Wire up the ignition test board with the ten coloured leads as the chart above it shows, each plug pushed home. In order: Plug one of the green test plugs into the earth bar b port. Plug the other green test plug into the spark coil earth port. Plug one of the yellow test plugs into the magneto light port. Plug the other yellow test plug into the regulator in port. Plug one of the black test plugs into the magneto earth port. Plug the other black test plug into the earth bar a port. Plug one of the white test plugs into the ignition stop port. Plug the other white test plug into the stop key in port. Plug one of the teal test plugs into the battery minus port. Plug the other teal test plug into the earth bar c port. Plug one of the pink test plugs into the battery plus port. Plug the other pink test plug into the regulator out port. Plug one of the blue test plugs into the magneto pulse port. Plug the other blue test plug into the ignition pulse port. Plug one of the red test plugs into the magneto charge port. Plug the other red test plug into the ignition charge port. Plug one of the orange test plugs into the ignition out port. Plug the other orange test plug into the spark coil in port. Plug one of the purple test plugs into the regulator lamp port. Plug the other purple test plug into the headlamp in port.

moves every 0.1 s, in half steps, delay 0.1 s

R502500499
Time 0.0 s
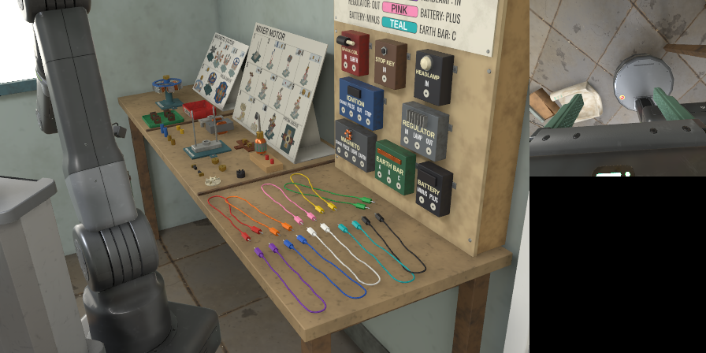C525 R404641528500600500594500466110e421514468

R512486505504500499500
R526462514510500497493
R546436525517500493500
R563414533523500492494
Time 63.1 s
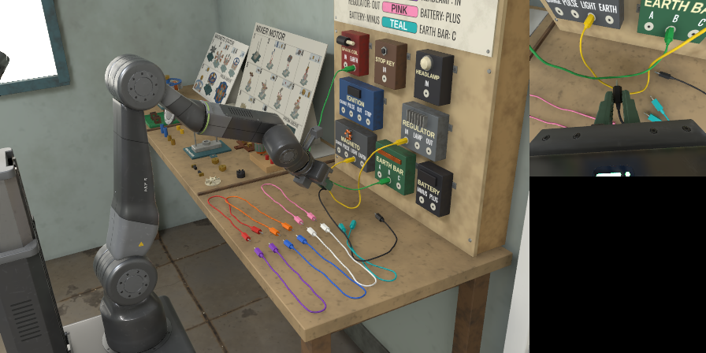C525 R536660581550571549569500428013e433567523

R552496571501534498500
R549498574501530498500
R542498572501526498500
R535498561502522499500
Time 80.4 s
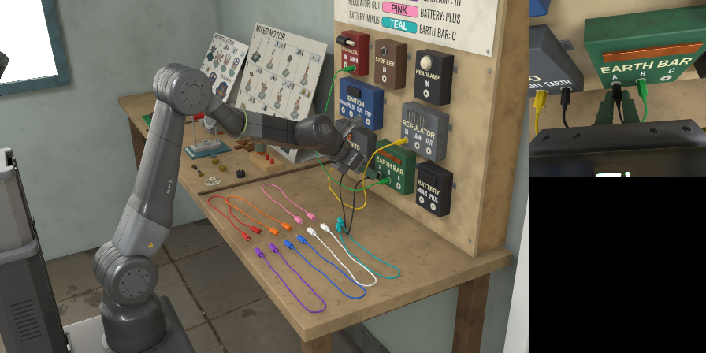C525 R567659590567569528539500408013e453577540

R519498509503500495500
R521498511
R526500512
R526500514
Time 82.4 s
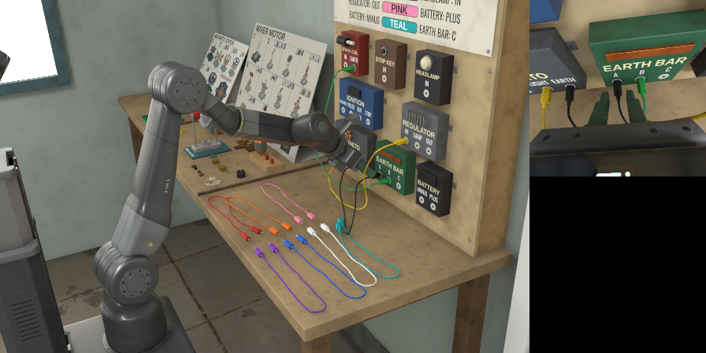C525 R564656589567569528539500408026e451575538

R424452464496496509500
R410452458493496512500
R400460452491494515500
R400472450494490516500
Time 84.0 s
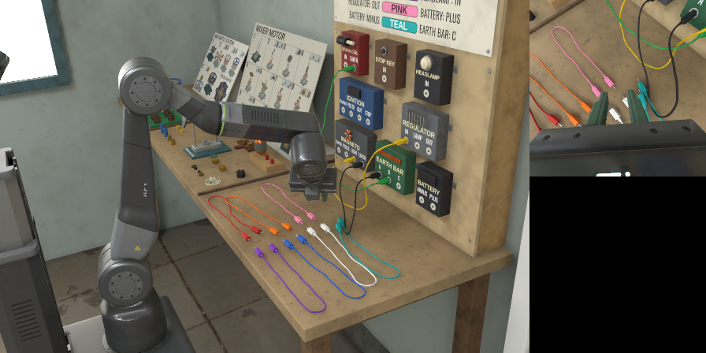C525 R526660562509576564599500486029e438568517

R496528460508450500500
R496528460509452502500
R492534471507458502500
R491538488504464501500
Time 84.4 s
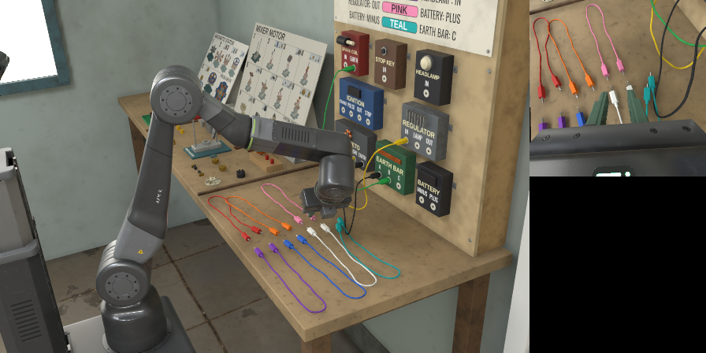C525 R526667553484572568597500522029e454573516

R490536501502472499500
R489530507500480500500
R491516504500490500500
R496504501
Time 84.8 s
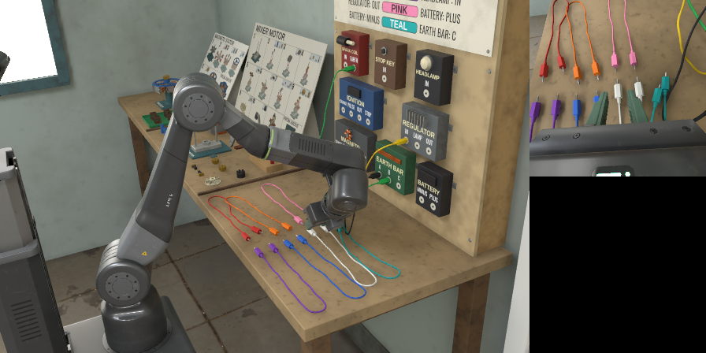C525 R524674554471571565591500541029e464578517

hold
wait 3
R499498502
hold
hold
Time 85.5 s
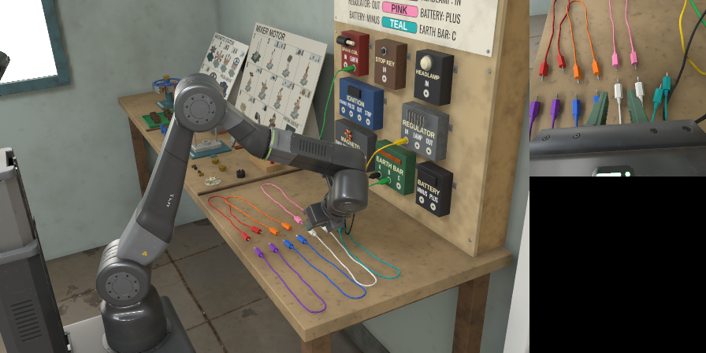C525 R524675554471571565591500541029e464578518

hold
R492514508500498500500
R488530518
R490532517
R492524510
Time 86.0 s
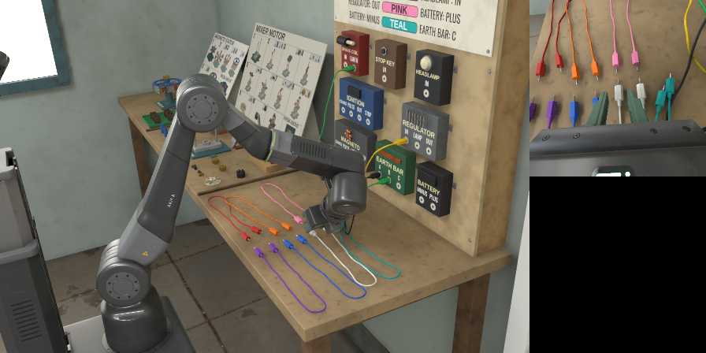C525 R523678556470571564591500542029e466579519

R495512503
hold
R498500501
R498500501499500498471
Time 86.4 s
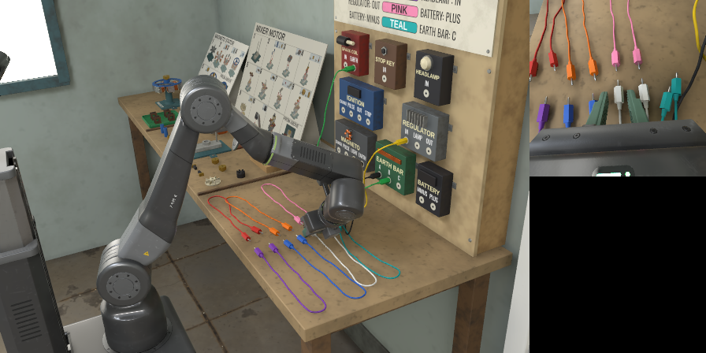C525 R522681557470571564591500542029e467580520

hold
hold
hold
hold
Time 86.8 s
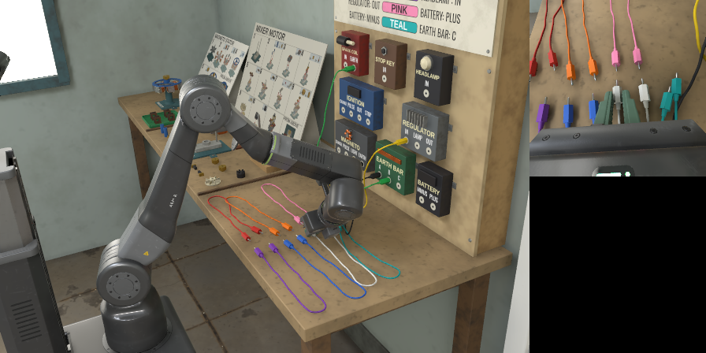C525 R522681557471571564591500542014e467580520

hold
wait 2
R501470504500512500500
R507440511500526500500
R515420525500538500500
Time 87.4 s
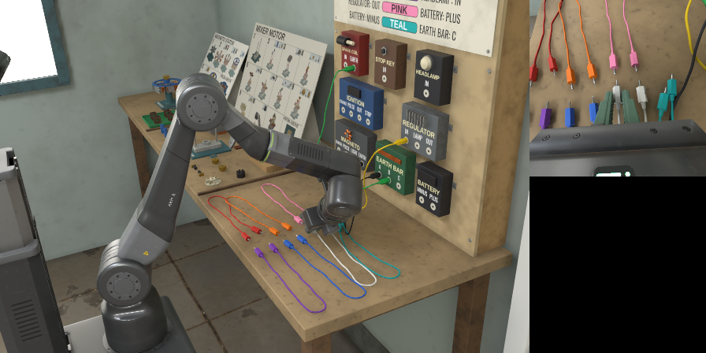C525 R523677558475571566593500536013e465579519

R523414539500548500500
R528418551500554500500
R530426558500554500500
R531432562502554499500
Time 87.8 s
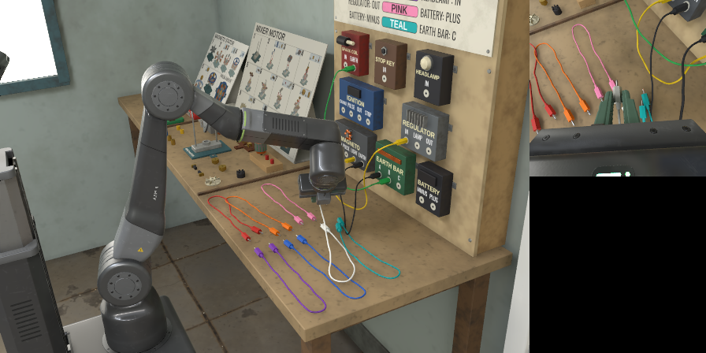C525 R528660567500571570600500500013e449571518

R532434560502554499500
R532436558500554500500
R534438557498554499500
R534438557499556498500
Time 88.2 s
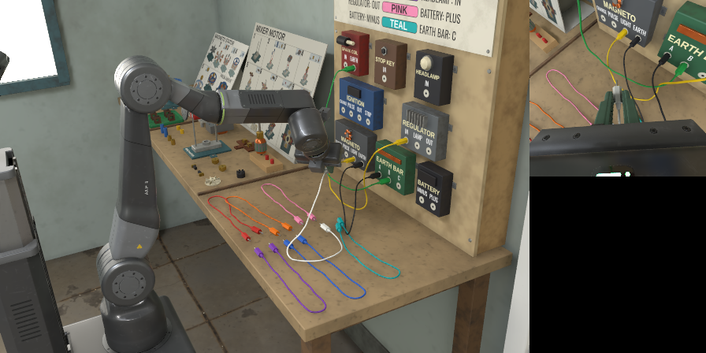C525 R536646580528571564592500460013e437568520

R533436555502556499500
R535438555502554499500
R539442554500554500500
R541454547501548498500
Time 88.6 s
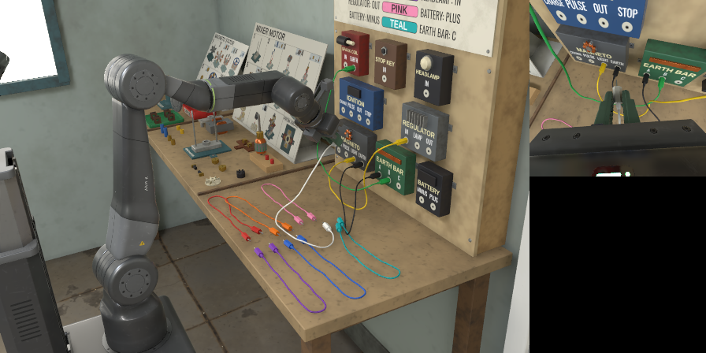C525 R544632593551571548568500427013e432567524

R543466536501540498500
R540480525502532499500
R534490518500522500500
R520496507500512500500
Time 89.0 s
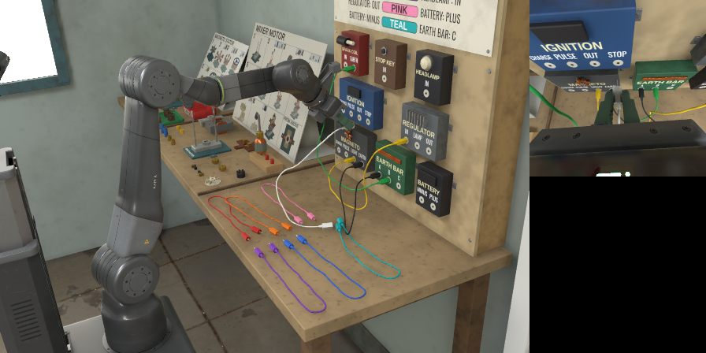C525 R553626600563571532545500411013e438570533

hold
hold
hold
hold
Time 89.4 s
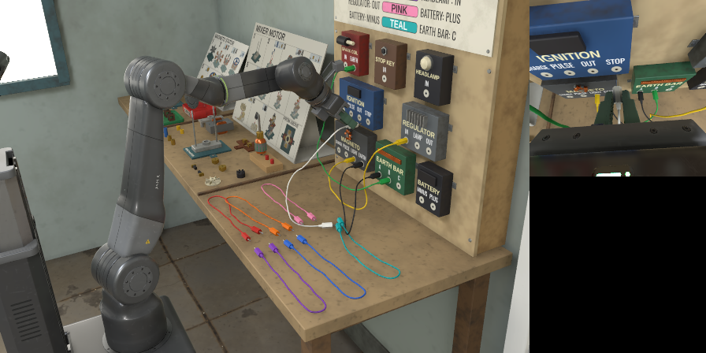C525 R555626601564571530542500409013e440571535

hold
hold
R497498497
hold
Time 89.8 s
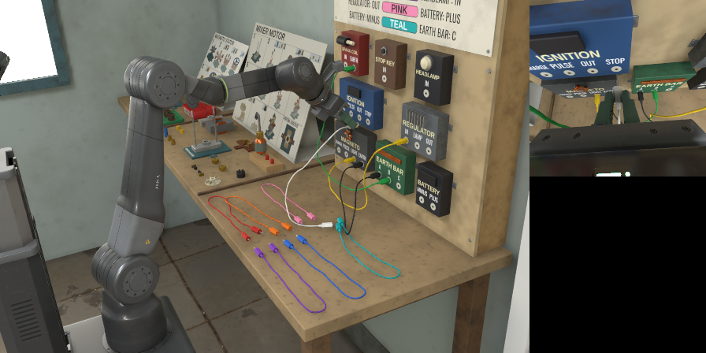C525 R555626601564571530542500409013e440571535

hold
hold
hold
hold
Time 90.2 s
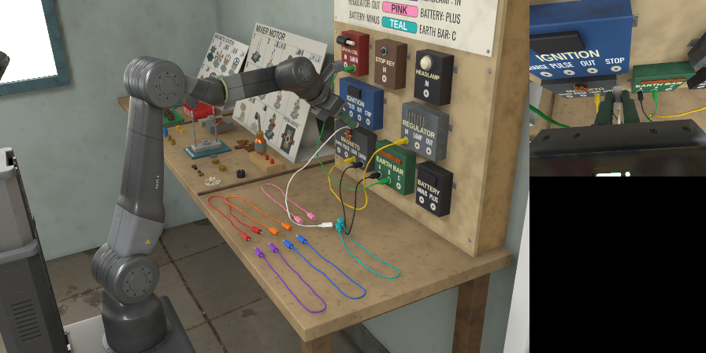C525 R554626601564571530542500409013e440571535

hold
hold
hold
hold
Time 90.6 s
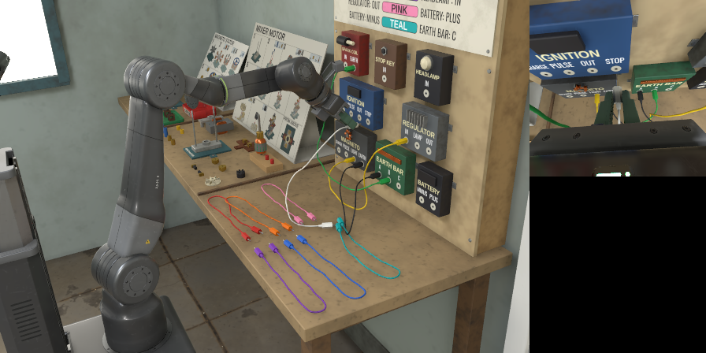C525 R554626601564571530542500409013e440571535

R499498498
hold
R504500501
R507498502
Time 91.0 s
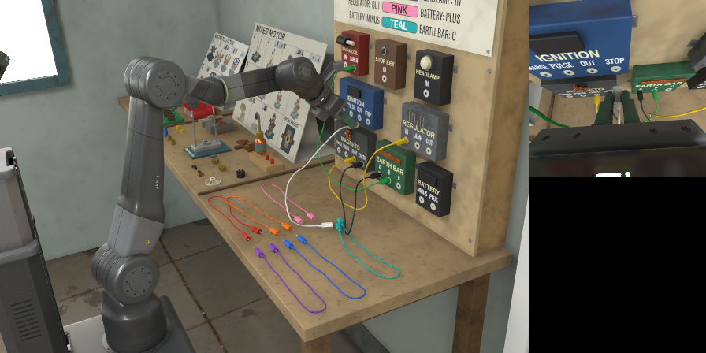C525 R555626601564571530542500409013e440571535

R509498504
R509498502
R509500502
R509498504501502498500
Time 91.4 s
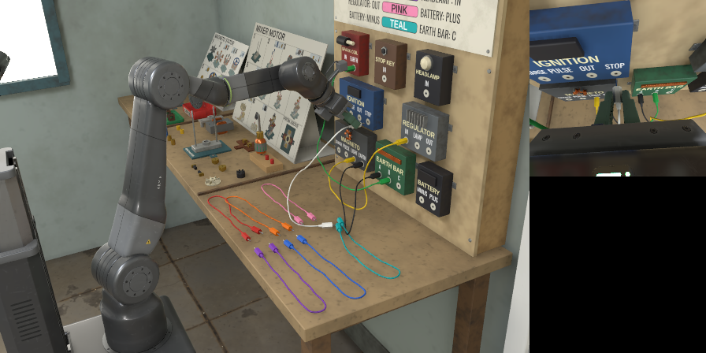C525 R557626602564571530542500409013e442572536

R509498504
R507498504
R509496502
R509498502
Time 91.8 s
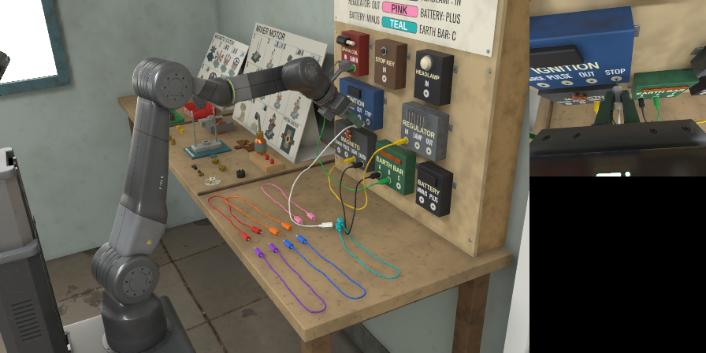C525 R559626603565570529541500409014e443573538

R509498504
R509500504
R512500505
R516500506
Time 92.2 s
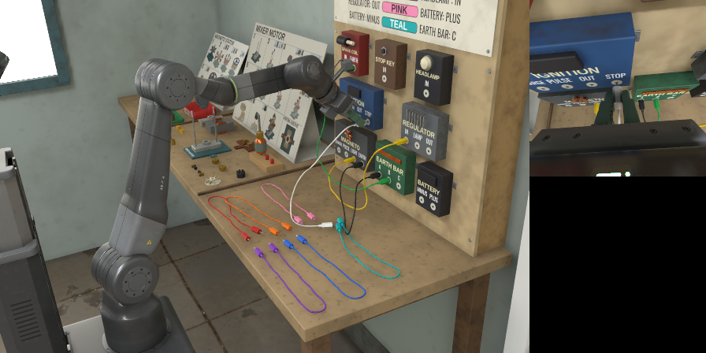C525 R561626604564571529541500409013e445574539

R516502506
R519502508
R521502509
R525502510503500495500
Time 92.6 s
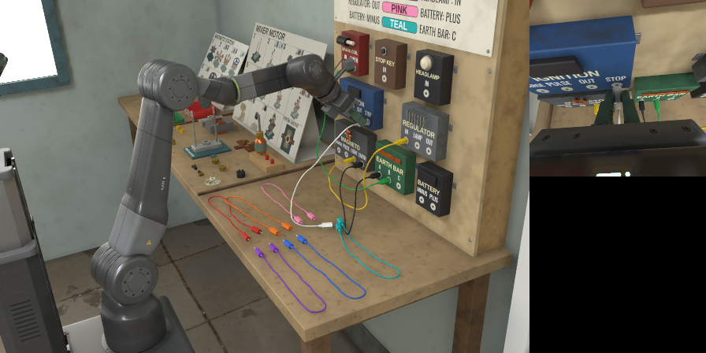C525 R561626604563572529541500409013e446574540

R528502513
R530502513
R528502513
R504504501500500500500
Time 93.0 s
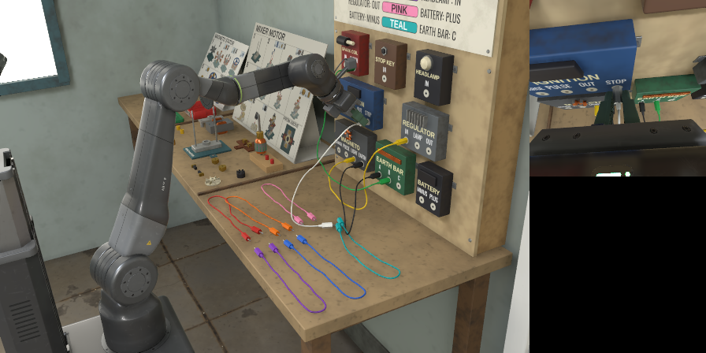C525 R562626604563572529541500409014e447575541

hold
hold
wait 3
R507502502
R509500504501500498500
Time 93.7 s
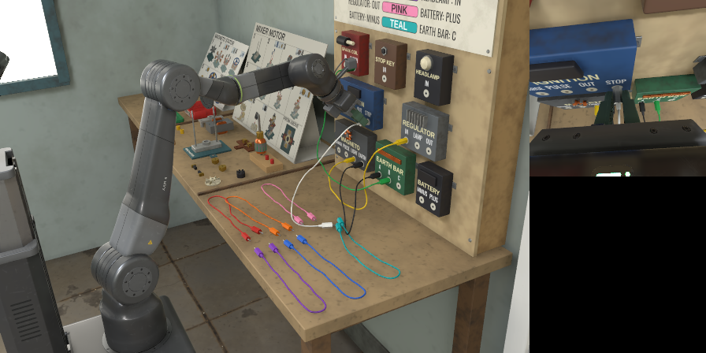C525 R562626604563572529541500409013e447575541

R512500505501500496500
R514500505
R516498506503500495500
hold
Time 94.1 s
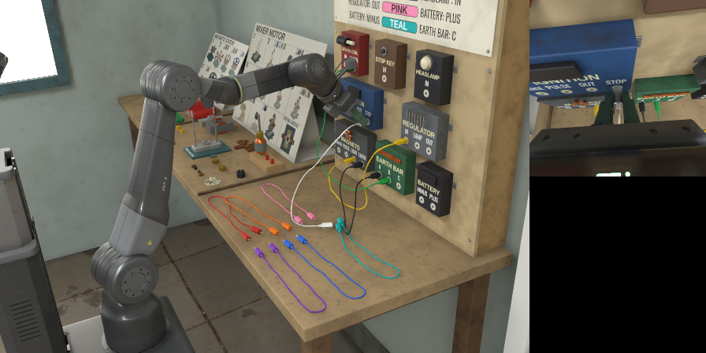C525 R562626604563572529541500409013e447575541

hold
R509500504
R502500501
R499500498
R498500499501500496513
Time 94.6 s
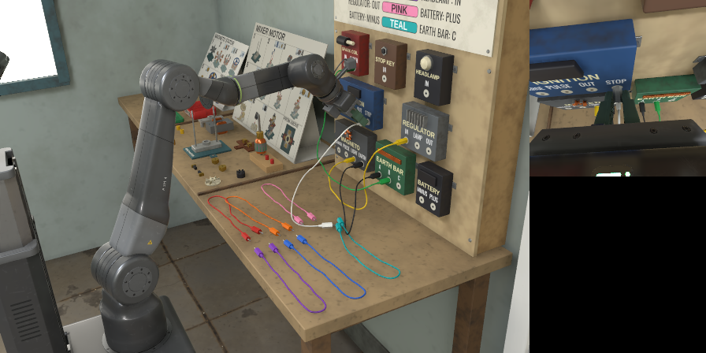C525 R562626604564571529541500409014e447575540

hold
R498498499
hold
R497496497
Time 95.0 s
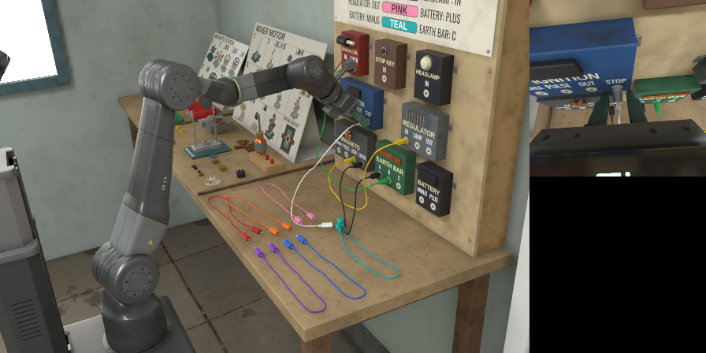C525 R562626604565570529541500409027e446574540

R486490493500500500500
R474480486
R455468477499498502500
R436466467498498507500
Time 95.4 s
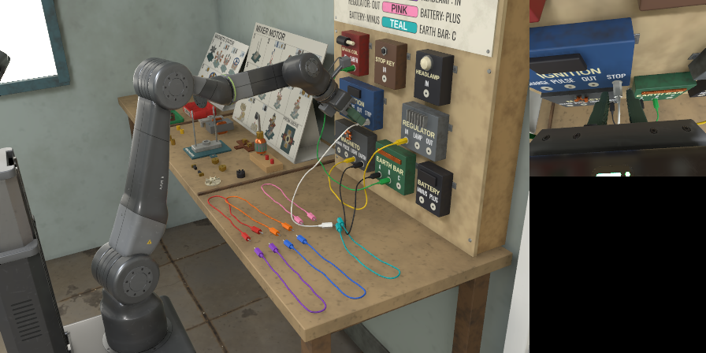C525 R558623603564571529541500409027e443573538

R416478458494502516500
R410502449491504521500
R427544451492508517500
R450584453496512507500
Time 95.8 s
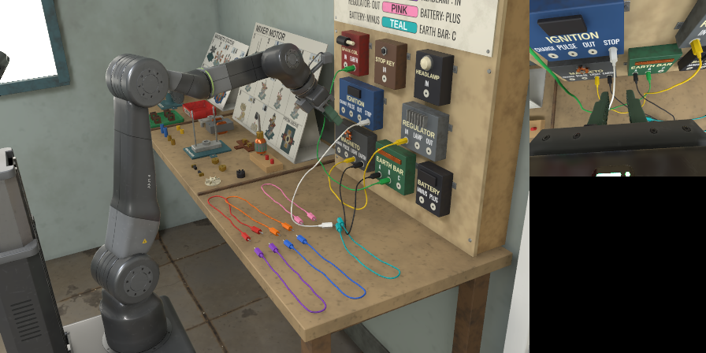C525 R541621593557578525540500408027e432568529

R470606456500514500500
R478608456501514496500
R480606456502516493500
R478602450502518493500
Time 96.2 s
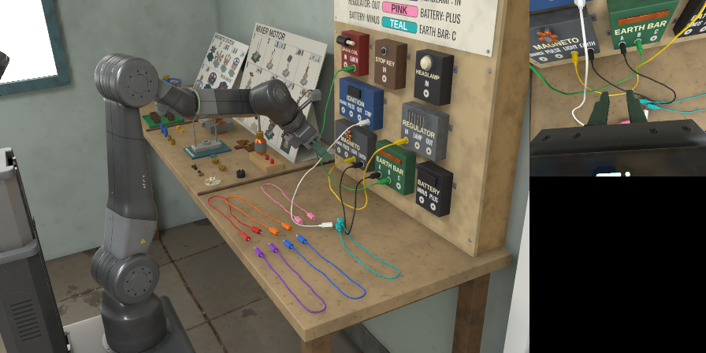C525 R535644584560578518530500405027e428567525

R475592436501524489500
R472580427503528487500
R477572436503526489500
R491564449502522491500
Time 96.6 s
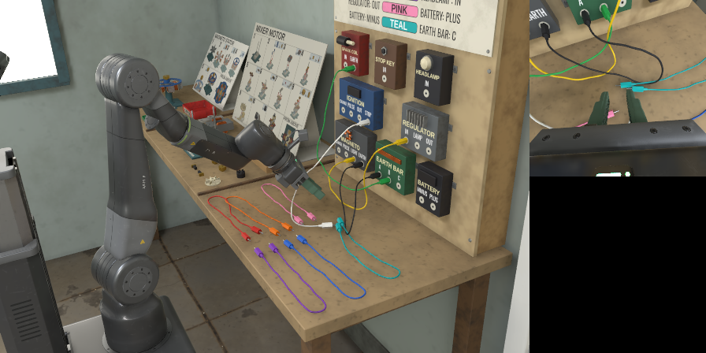C525 R529664570568573508512500401027e428567525

R502554470501516496500
R509540487501510498500
R508520498
R502506499
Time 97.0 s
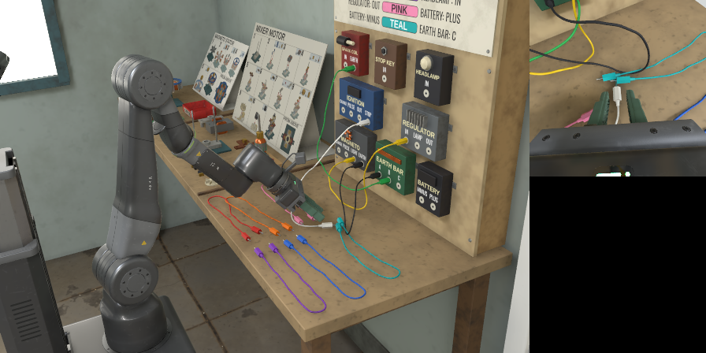C525 R530675564571571501502500400027e435568527

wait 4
R500498500
hold
R500498500
R500498500
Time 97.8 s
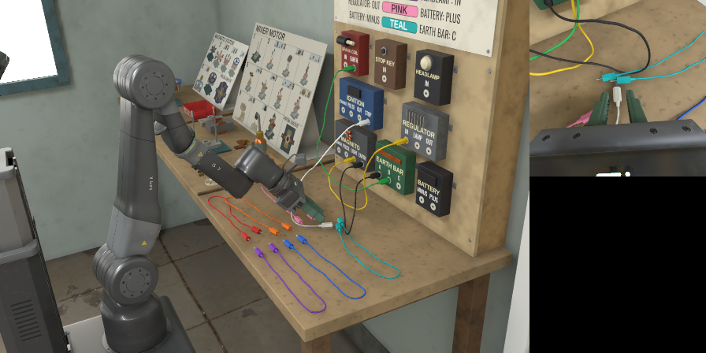C525 R530675565571571501502500400027e436569528

hold
hold
R508514500
R515530502500498500500
R515532502500496500500
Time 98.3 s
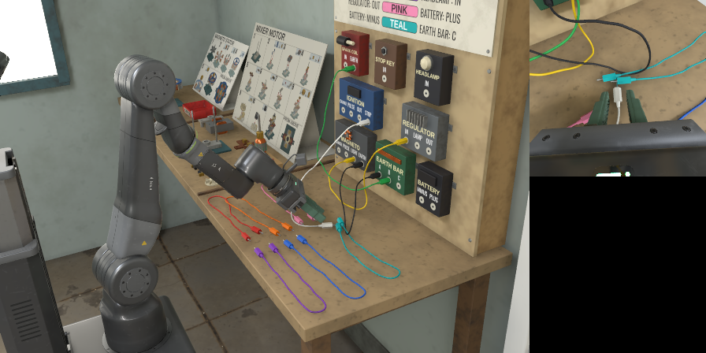C525 R531676565571570501502500400027e437569529

R506524500
R502512499
R500504500
hold
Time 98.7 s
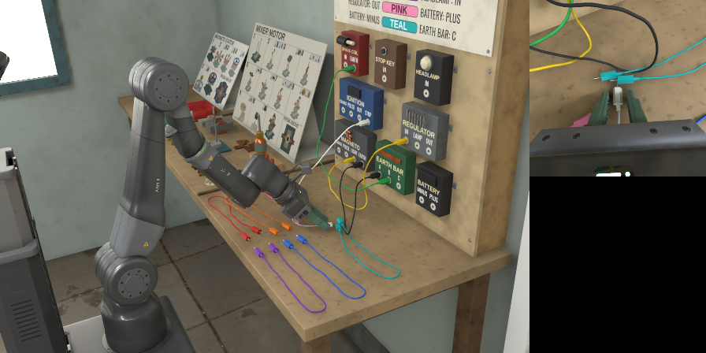C525 R533681565571571502503500400027e443571530

R498498499500500500474
hold
hold
hold
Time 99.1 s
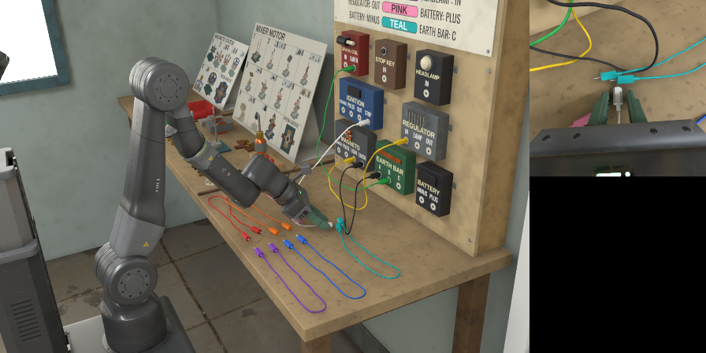C525 R533681565571571502503500400027e443571530

hold
hold
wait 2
R500472500500496500500
R503440503500492500500
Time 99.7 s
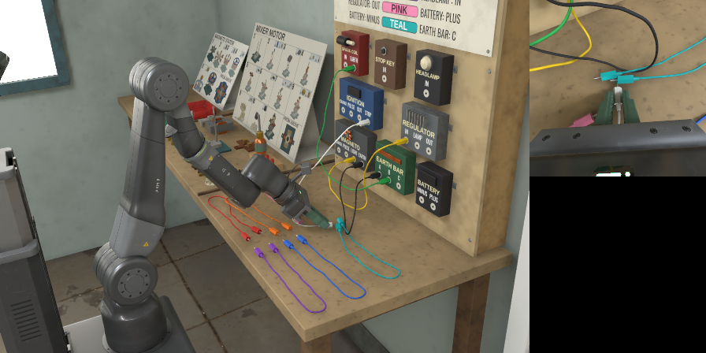C525 R533681565571571502503500400014e443571530

R510410508500490500500
R516392514500486500500
R519386518498484501500
R524386521498482501500
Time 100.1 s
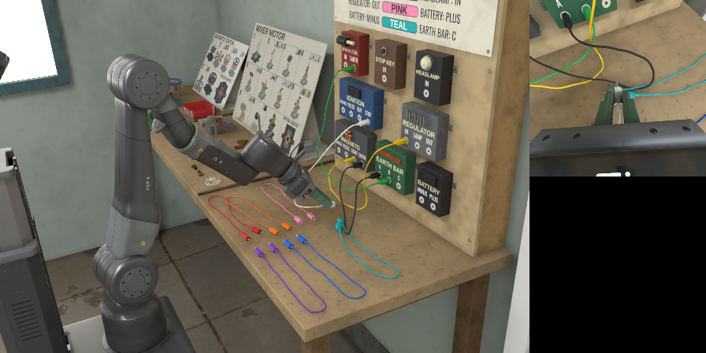C525 R535663567570571509512500401014e432567525

R527388524500480500500
R527388524500482500500
R529388523500484500500
R529388525500486500500
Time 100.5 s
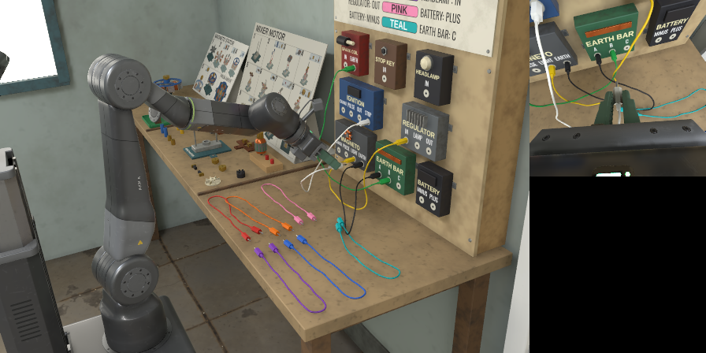C525 R541638572568571518525500403014e425566520

R531388523500488500500
R531390523500490500500
R533390524499492498500
R536394526499492498500
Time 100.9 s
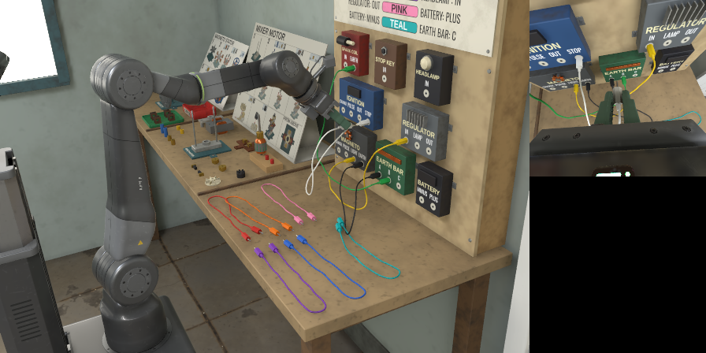C525 R548614577566571524534500406014e427566522

R542412526500492500500
R546432525500492500500
R541458522
R533478516501496498500
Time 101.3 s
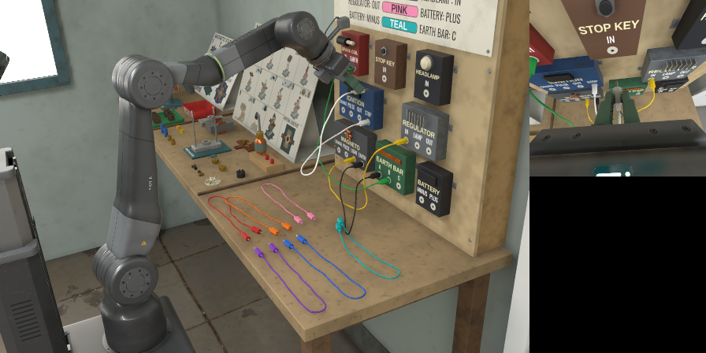C525 R557595583564571528540500408014e437569528

R519490509
hold
hold
hold
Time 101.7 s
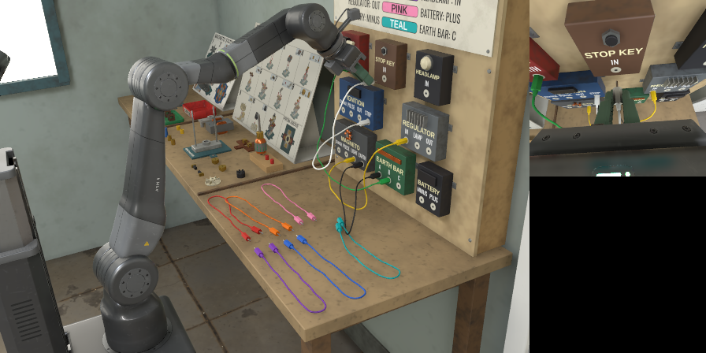C525 R562592586564571529542500409014e442571531

hold
hold
hold
hold
